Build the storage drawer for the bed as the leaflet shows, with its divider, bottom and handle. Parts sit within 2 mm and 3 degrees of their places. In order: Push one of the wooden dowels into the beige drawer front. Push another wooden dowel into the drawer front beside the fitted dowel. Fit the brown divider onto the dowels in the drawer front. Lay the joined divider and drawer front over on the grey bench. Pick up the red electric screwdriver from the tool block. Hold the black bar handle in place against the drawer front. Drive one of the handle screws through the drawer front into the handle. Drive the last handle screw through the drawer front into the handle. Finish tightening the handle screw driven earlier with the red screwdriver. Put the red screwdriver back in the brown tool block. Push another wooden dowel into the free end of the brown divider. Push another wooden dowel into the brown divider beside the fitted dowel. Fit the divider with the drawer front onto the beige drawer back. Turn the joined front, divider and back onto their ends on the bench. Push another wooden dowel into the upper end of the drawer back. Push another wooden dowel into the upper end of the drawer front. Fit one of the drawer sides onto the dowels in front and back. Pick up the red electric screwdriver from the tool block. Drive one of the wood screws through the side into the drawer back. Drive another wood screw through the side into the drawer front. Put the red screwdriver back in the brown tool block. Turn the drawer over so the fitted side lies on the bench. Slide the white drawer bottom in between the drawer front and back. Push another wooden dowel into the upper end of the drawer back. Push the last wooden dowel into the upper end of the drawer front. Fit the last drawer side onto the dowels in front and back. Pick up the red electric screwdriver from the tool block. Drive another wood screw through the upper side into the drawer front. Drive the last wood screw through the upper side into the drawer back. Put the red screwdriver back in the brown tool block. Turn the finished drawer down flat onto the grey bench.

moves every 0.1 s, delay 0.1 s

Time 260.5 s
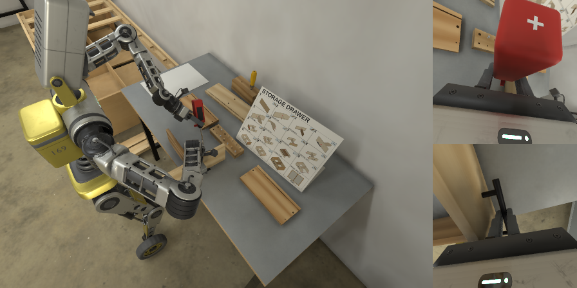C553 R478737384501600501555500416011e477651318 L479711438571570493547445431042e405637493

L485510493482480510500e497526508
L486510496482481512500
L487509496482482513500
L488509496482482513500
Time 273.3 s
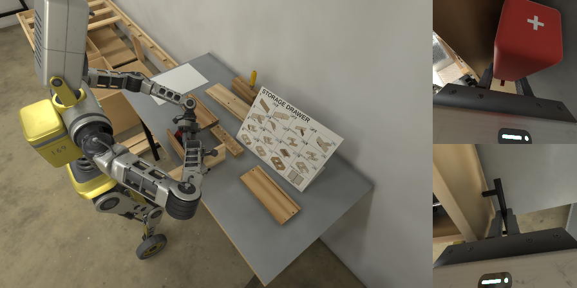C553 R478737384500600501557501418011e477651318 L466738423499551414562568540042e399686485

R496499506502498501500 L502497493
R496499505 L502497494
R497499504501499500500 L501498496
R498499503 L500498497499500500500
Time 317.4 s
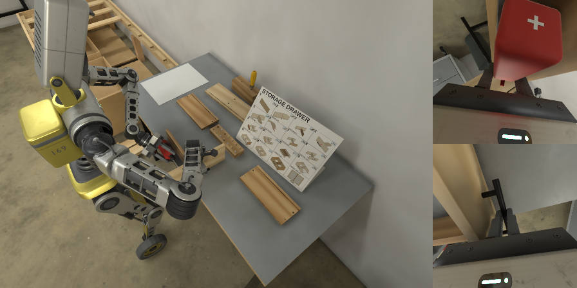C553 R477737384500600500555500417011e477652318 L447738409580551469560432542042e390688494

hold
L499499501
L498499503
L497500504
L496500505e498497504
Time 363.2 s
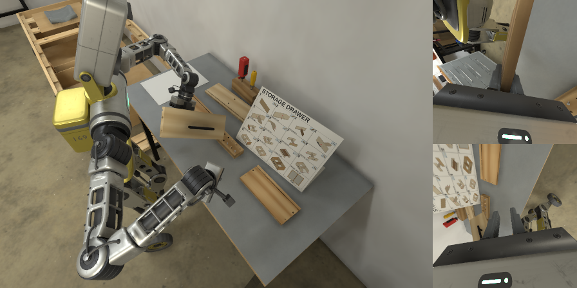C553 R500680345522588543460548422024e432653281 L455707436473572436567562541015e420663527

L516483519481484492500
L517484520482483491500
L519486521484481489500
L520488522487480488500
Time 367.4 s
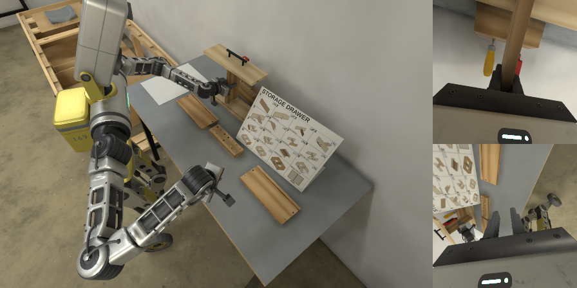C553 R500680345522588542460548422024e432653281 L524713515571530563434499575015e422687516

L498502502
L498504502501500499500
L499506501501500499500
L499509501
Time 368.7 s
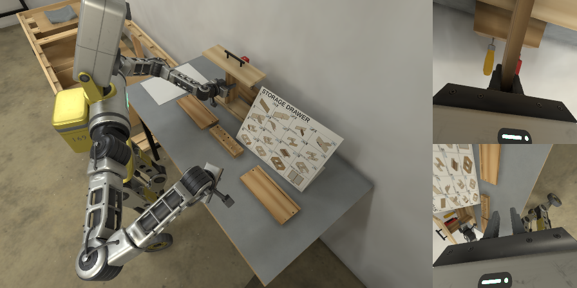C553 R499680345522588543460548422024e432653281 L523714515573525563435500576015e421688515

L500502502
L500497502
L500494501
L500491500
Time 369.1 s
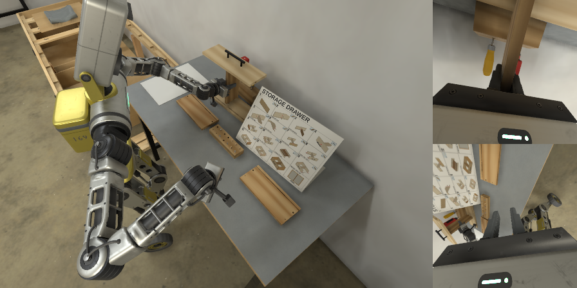C553 R500680345522588542460548422024e432653281 L523714515573527563435500576015e421687516

hold
hold
hold
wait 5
L500500500
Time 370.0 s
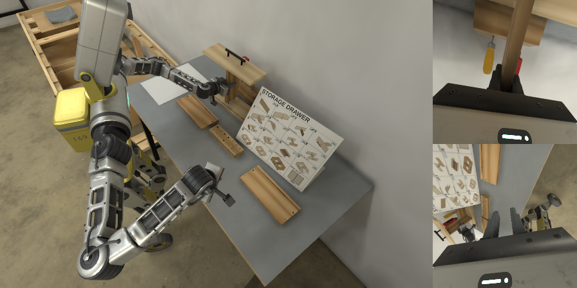C553 R500680345522588542460548422024e432653281 L523712515573527563435500576015e421687516

L500502500
L499505500
L499506499
L499507499
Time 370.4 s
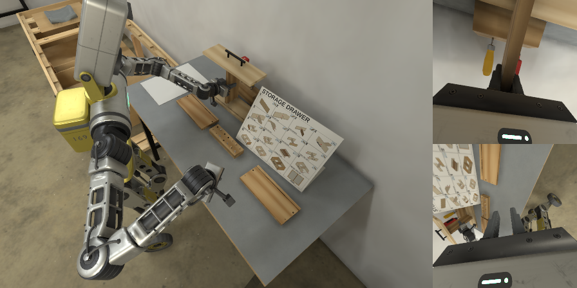C553 R500680345522588542460548422024e432653281 L523714515573526563434500576015e421688516

L500510500
L500511500
L500513500
hold
hold
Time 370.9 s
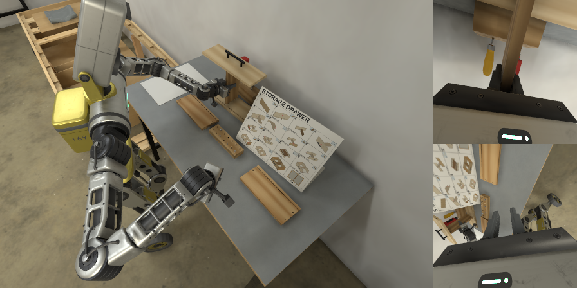C553 R499680345522588543460548422024e432653281 L523714515573525564434499575015e422688515

hold
L500511501
L500508501
L500502501
L500497500
L500494500
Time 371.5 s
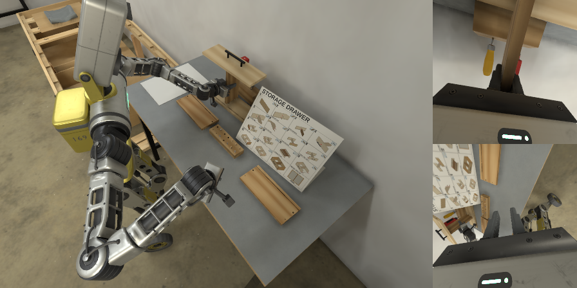C553 R500680345522588542460548422024e432653281 L523714515573526563435500576015e421688516

L500492500
L500492500
hold
L499497500
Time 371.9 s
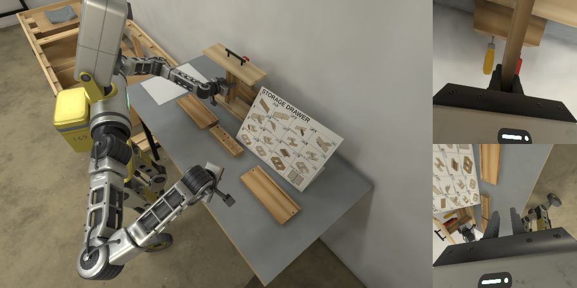C553 R500680345522588542460548422024e432653281 L524712515573527563435500576015e421687516

hold
hold
hold
R505501505499497497540
R512502512497493492540
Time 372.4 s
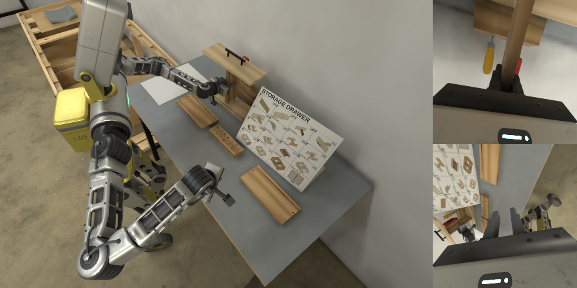C553 R500680346523588542462548421026e433653281 L523712515573527563435500576015e421687516

R520504525495488485540
R524506537493484480540
R524509548492481478540
R522512554491479477515
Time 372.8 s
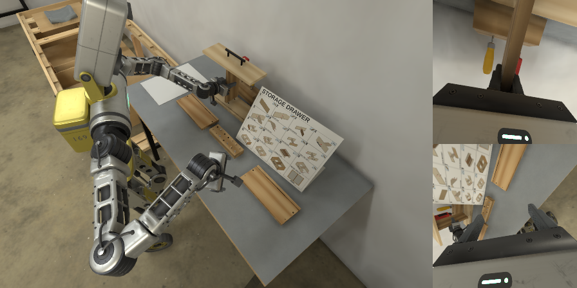C553 R510682361536584540492546411106e444648284 L523712515573527563434500576015e421687516

R518514557491478477500
R515514558492477478500
R512514559493477479500e545490529
R509515559493477480500
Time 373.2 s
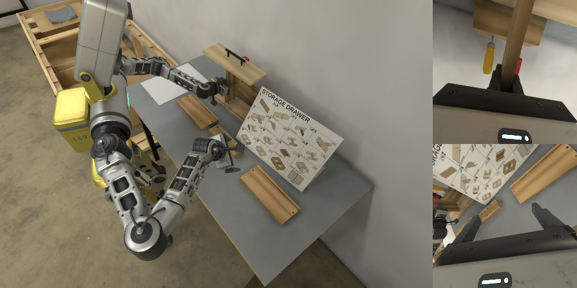C553 R517689385547576544535530411110e463643294 L523712515573527563434500576015e421687516

R507515559494476480500
R505517560495476482500
R504517560496476483500
R503517560496476483500e532506544
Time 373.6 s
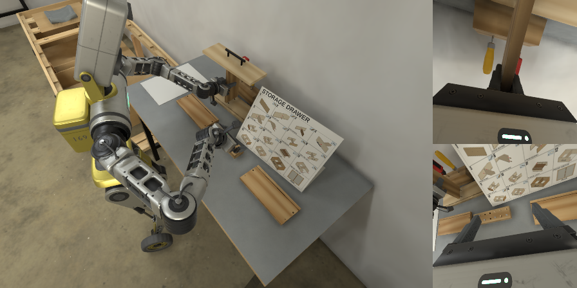C553 R519696411549567556569509428110e480644310 L523712515573527563434500576015e421687516

R502517560497476484500
R500517560497475485500
R499519560498475485500
R499518560498476486500
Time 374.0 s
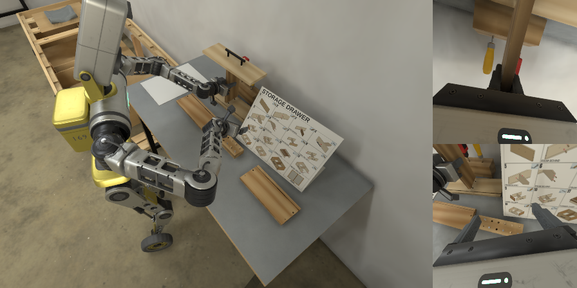C553 R520703437541560569590489457110e491648330 L523712515573527563435500576015e421687516

R498518559499476487500e513505552
R497518559499476487500e510499556
R496519559500476488500
R496518558500476489500
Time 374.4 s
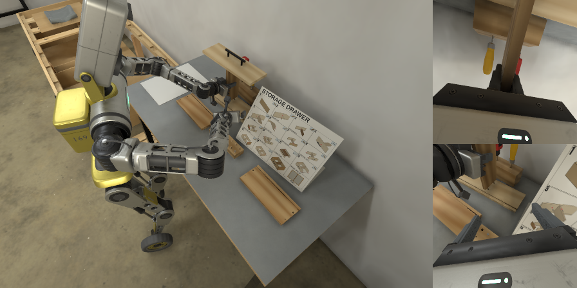C553 R518712462524555580595471491110e495649354 L523712515573527563435500576015e421688516

R496517556500477489500
R496516552500480490500
R496512539501485493500
R497506525501491496500
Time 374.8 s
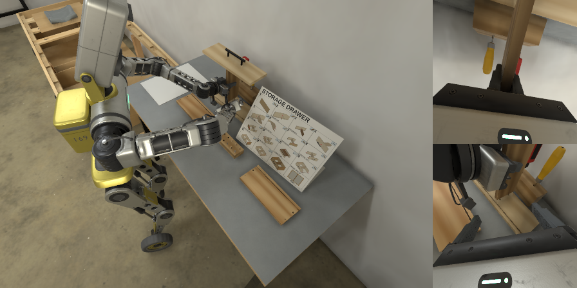C553 R516719483507553585589459519110e490650380 L523712516573527563434500576015e421688516

R499502511500496498500
R500500504
hold
hold
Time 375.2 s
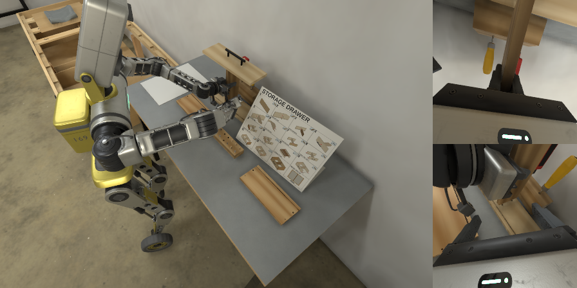C553 R516720486504552585588457522110e489651384 L523712515573527563435500576015e421688516

hold
hold
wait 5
L500498499501500499500
L500499499
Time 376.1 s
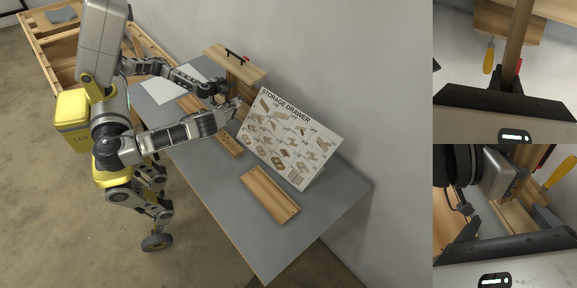C553 R516720486504552585588457522110e489651384 L523712515573526563434500576015e421688516

L500501499
L500501500500500499500
L500501500
hold
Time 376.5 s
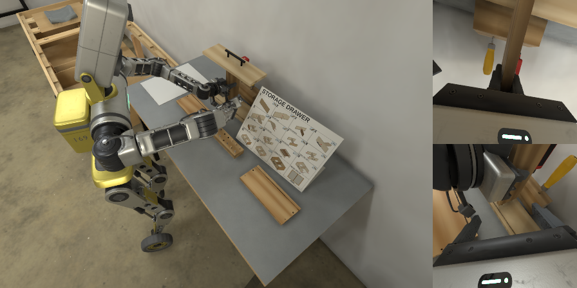C553 R516720486504552585588457522110e489651384 L524713515573526563435500576015e421688516

hold
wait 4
L499497500
hold
hold
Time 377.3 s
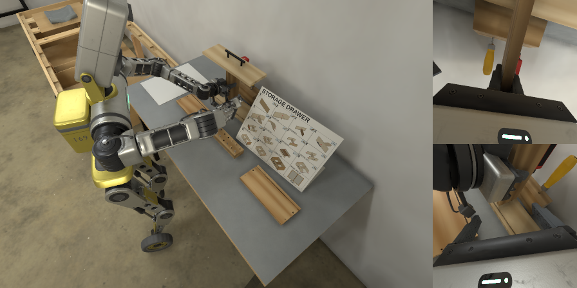C553 R516720486504552585588457522110e489651384 L524713515573526563435500576015e421688516

hold
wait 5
L500499499
hold
L500501499
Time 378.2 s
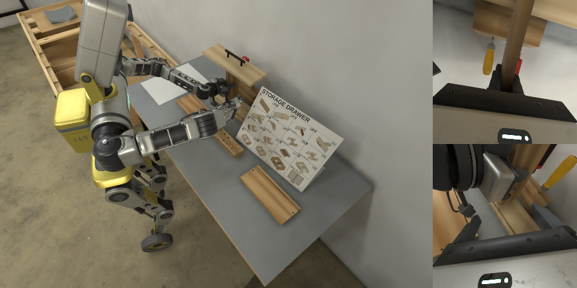C553 R516720486504552585588457522110e489651384 L524713515573526563434500576015e421688516

L499502500
L499504500
L500504500
L500507500
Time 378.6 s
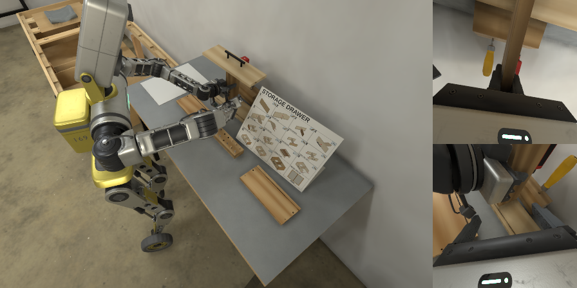C553 R516719486505552585588457522110e489651384 L524715515573525563434500576015e421689515

L500509500
L499510500
L500511500
hold
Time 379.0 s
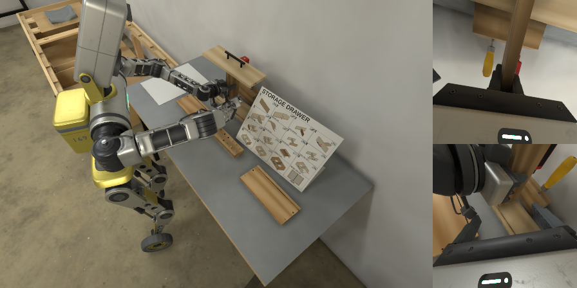C553 R515719486505552585588457522110e489651384 L524715515573525563434500576015e421689515

hold
hold
L499507500
L499504500
L500501500
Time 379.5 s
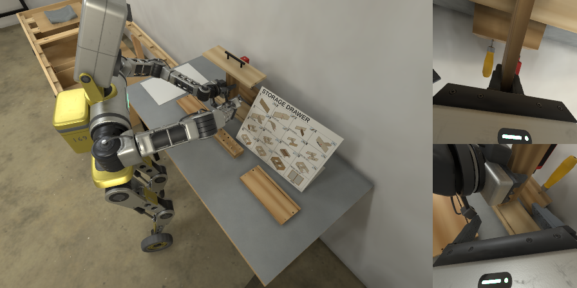C553 R516720486505552585588457522110e489651384 L524715515573525563434500576015e421689515

L500500500500500500530
hold
hold
hold
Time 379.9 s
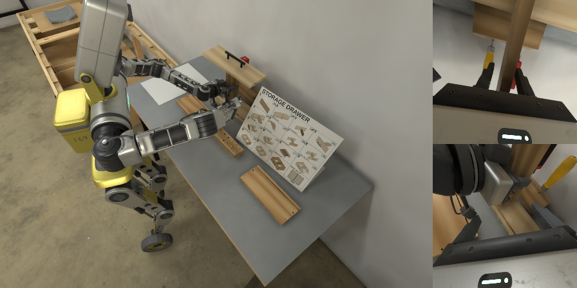C553 R516719486505552585588457522110e489651384 L524715515573525563434500576045e421689515

L499500499
L495498496
L489497491
L480494483
L472490477499500499500
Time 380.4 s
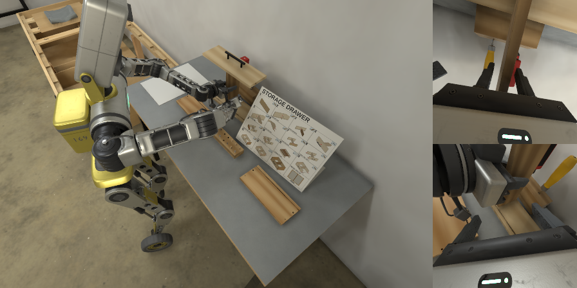C553 R516720486504552585588457522110e489651384 L519714511573525563435500576045e419690516

L469487477494500497500
L469485481488500495460
L473481487479499492460
L477478493472498490467
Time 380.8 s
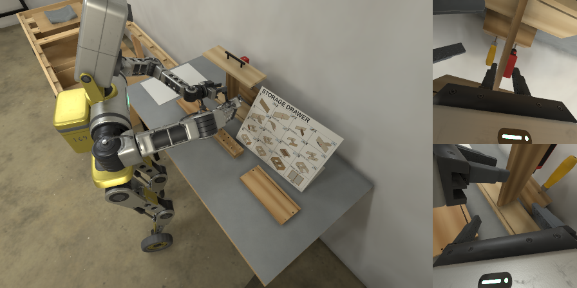C553 R516720486504552585588457522110e489651384 L506707503575531558435518574003e412689520

L482477497469496489500
L485477498467495490500e481487511
L489477499466495491500
L492477500467494492500
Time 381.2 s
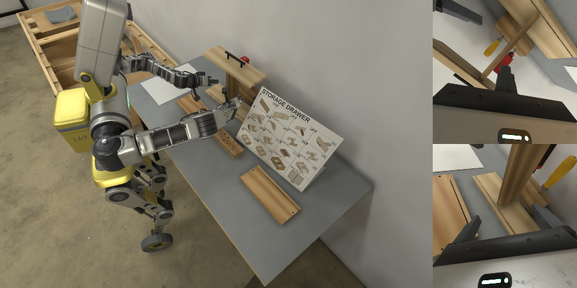C553 R516719486505552585588457522110e488651384 L499697502578544545437559551000e403684525

L495478501467493493500
L498477502467492494500
L500477503466491496500
L503476503466490497500
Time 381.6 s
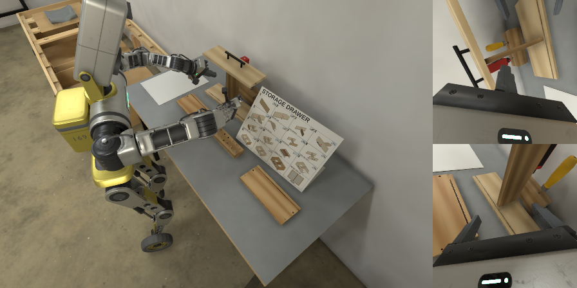C553 R516719486504552585588457522110e488651384 L498688503578556529440579508000e401681527

L507476504467489499500
L510477505468488500500
L513477506468488501500
L516477506468487503500
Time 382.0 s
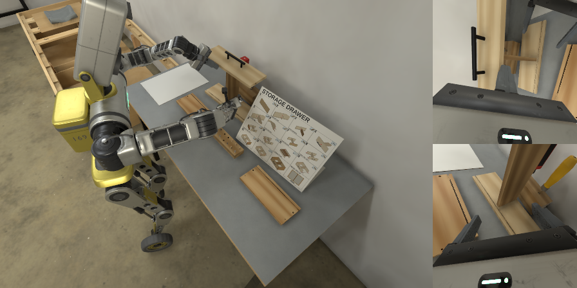C553 R516719486505552585588457522110e488651384 L502677505575566512443572460000e407680526

L519476507468487504500
L522476509469486505500
L525476511469485507500
L527476510470485508500
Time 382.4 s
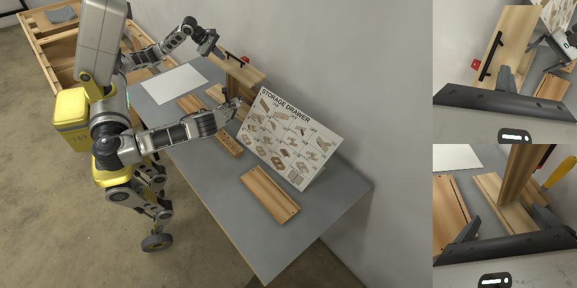C553 R516719486505552585588457522110e488651384 L511667509568573494452539422000e422677522

L528480510473485509500
L528485510477487509500
L522496508484490506500
L514507506491494504500
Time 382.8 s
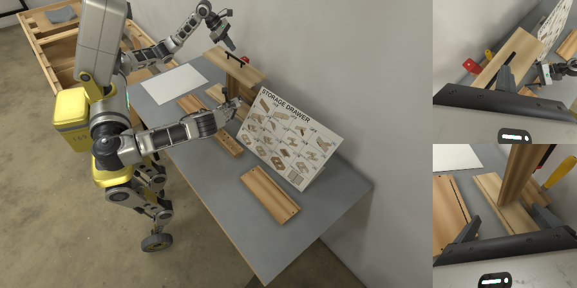C553 R516720486505552585588457522110e488651384 L522661512561576480465504406000e436667516

R500500500 L506512504496497502500
L502510502499499500500
L500506500
hold
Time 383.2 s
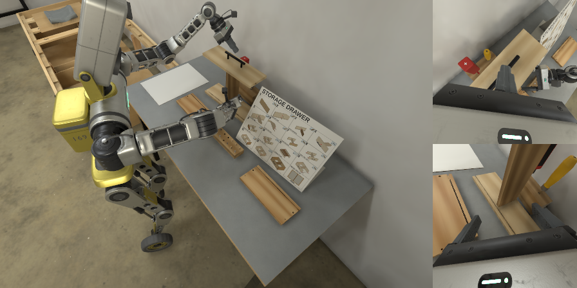C553 R516720486505552585588457522110e488651384 L524665513561577479467500405000e436669515

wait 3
L500501500
L500502501
hold
hold
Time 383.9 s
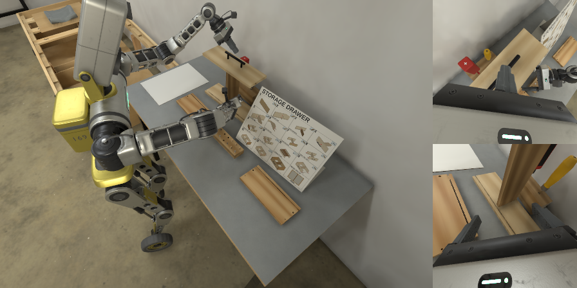C553 R516720486505552585588457522110e488651384 L524665513561577479467500405000e436669515

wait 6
L500503499
L500507499
L499511500
L499513500
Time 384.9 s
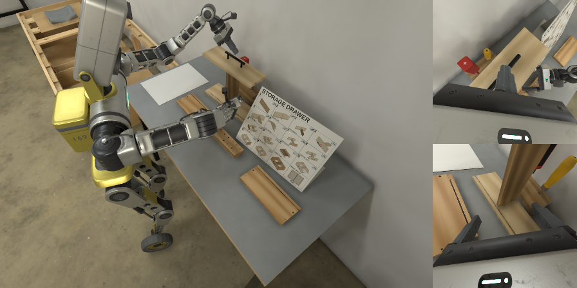C553 R516719486505552585588457522110e488651384 L524667513561576479467500405000e435671515

L500513500
L500512500
L499515500
L500519500
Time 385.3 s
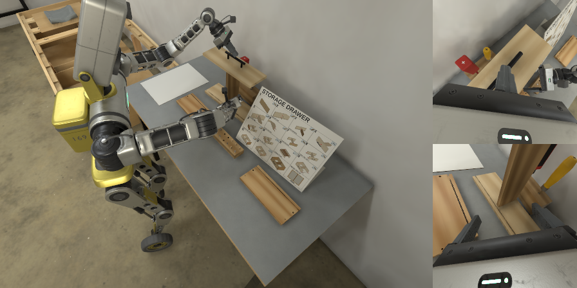C553 R516719486505552585588457522110e488651384 L524670513563575479468501405000e433673516

L501521500
L500522500
hold
hold
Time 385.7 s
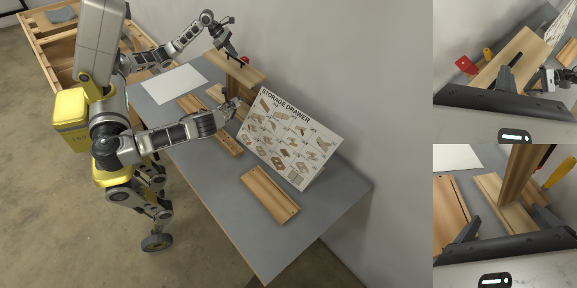C553 R515719486505552585588457522110e488651384 L524670513564574479468502405000e432675516

hold
R502499494501504502500 L500515500
R503495484502509505500 L500508500
R505490470503515509500 L500495499
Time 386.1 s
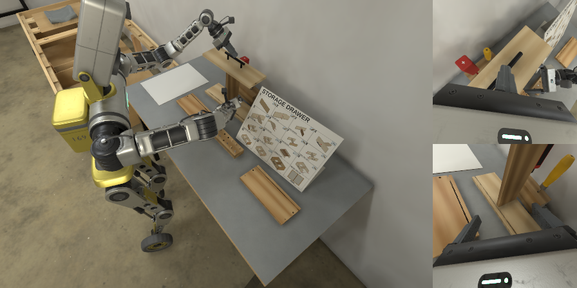C553 R516718483508551585590460515110e491651379 L524670513563575479468501405000e433674516

R505484458504521512500 L496484498501498504500
R505480449505525514500 L486482495503493503500
R505479444504526514500 L474493491506487504540
R506480443503526515500e493515438 L464511489508480505540
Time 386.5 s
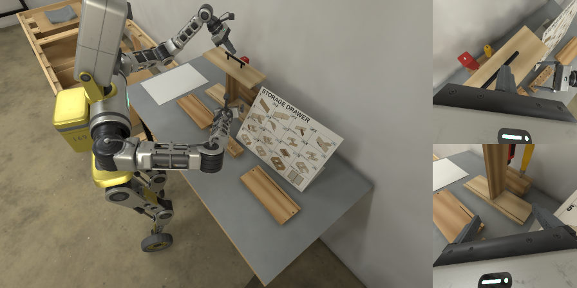C553 R518711462528550582596478481110e494660349 L518665511561579489477503403009e432672517

R506480443503525515500e490504447 L458525487510474504540e474519510
R505481443502524514500e489497452 L457533485511471501511e470518510
R504482442501523514500 L461535485511470496500e474519505
R504482443501521514500 L470538486510471491500
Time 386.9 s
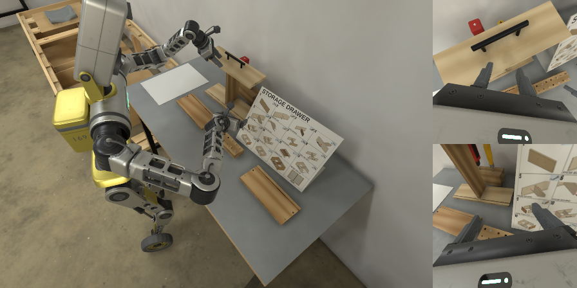C553 R520702437545555570585498448110e489660328 L501678505557578525518518403051e421680520

R504483443500519514500 L480540487509473486500
R503483443499518514500 L494542489505476481500
R503482443499517513500 L507543491501479479500
R503482443498515511500 L520542496497484480500e491532476
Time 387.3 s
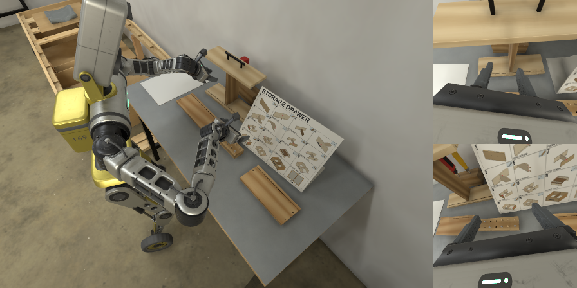C553 R522694412551565557567513427110e480653310 L497695500561560552555516418051e415694514

R503483443498514511500 L529538501495489483500
R502482443497513510500 L529529507496494489500
R502482443496512509500 L525521511498497495500
R502482442495510508500 L517512511499499498500
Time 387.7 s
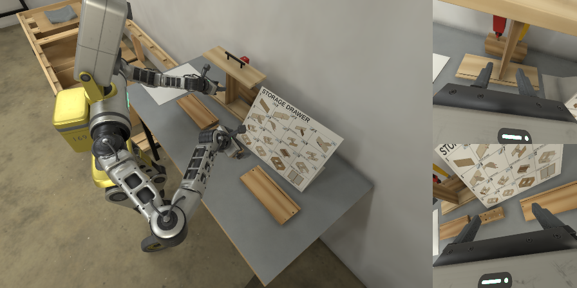C553 R523686388551574544549517415110e467648297 L508709502564552557566501425051e414701507

R503482442494509507500 L510507509
R503481442492509506500 L505502505
R503481443490509506500
R503482444490508505500
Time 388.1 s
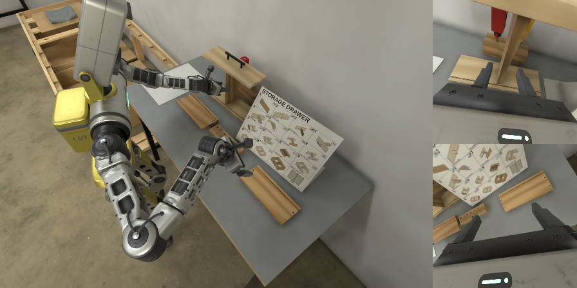C553 R523678363549583529536511407110e456646289 L511710505564552556566500425051e415701507

R503484448490506505500
R502488460491505504500
R502491474494503502500
R501496488497502501500
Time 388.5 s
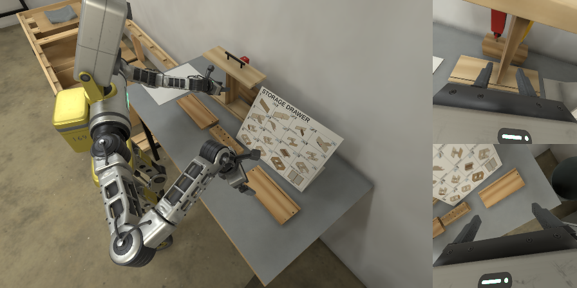C553 R524673345546588515529501404110e451646287 L511710505564552556566500425051e415701507

hold
R501500500499500500500
hold
hold
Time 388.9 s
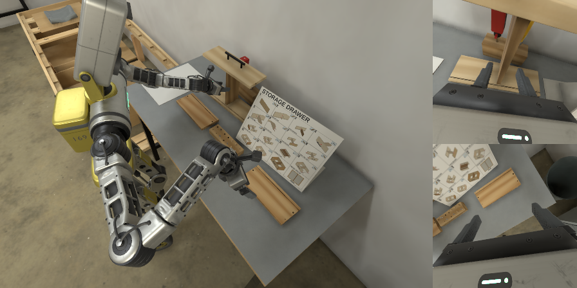C553 R524672344546588513529500404110e451646287 L511710505564552556566500425051e415701507

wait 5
L503503502
L506505505
L511509510
L515512513
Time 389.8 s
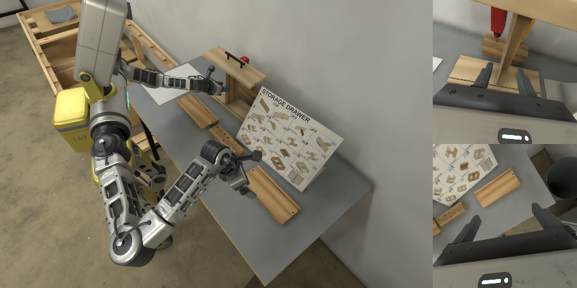C553 R524672344546588513529500404110e452645287 L513712506564552556566500425051e415701507

L517514515500501499500
L517513514
L513510511
L509506507500500500460
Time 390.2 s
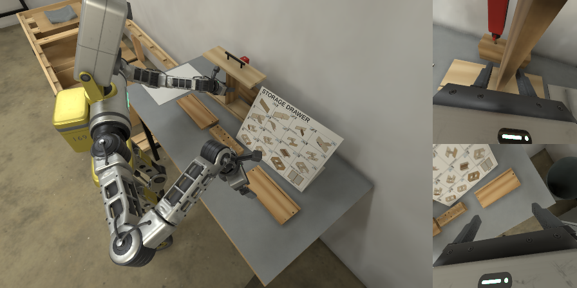C553 R524672344546588513529500404110e452645287 L520717512565551556565500424051e418700506

L504503503500500500460
L501501501500500500467
hold
L500500500
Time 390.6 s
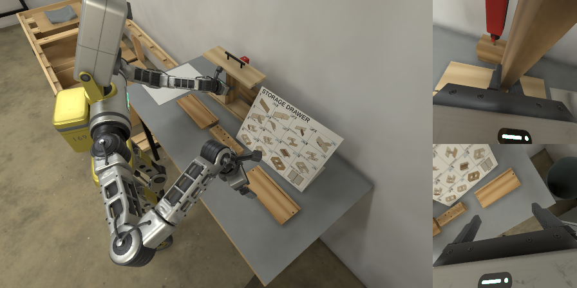C553 R524672344546588514529500404110e452645287 L522718514565551556565500424015e418700506

L500497500
L499491500e501495505
L498481498500502500500
L496469495500504500500
L491460489501507500500
